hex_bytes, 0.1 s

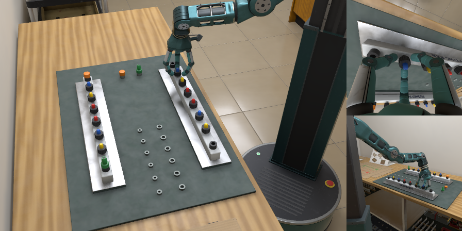R 19 864 1253, -5 98 -17, 5 -17 -98, 36, tips 0 -26 152, 22 13 153, -23 13 152. Base. Camera 1804, 0 66 75, 100 0 0

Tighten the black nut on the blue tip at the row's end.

800800800800800800C20800800800800800800800800800800800800
